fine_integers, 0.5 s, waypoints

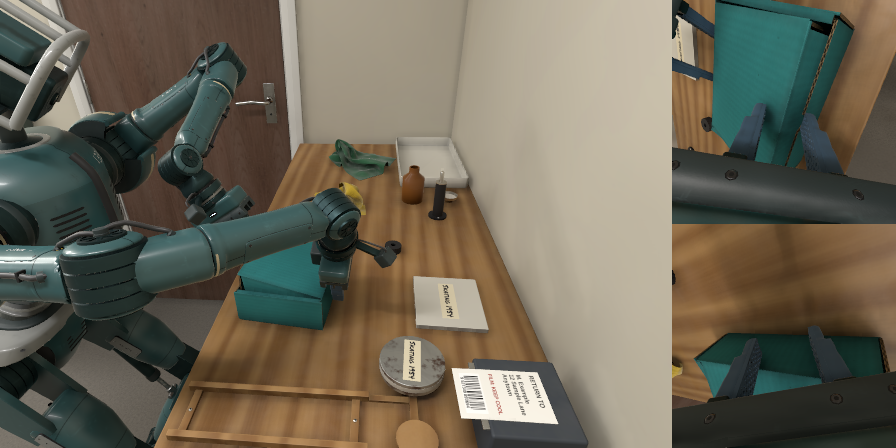R 582 -11 50, 0 40 -92, -9 -91 -40, 50. L 414 21 92, 57 -6 -82, -82 9 -57, 37. Base. Camera 635 -630 539, -8 86 -50, 100 8 -2
58207,-1124,5037,-27294,1214,263,4984,41398,2109,9241,-17826,19801,-6225,3748,0,0,0

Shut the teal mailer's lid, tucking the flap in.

59247,-5070,10879,-28893,-2058,-1391,5784,40353,2197,5250,-17821,19817,-6198,5557,-16,1,1
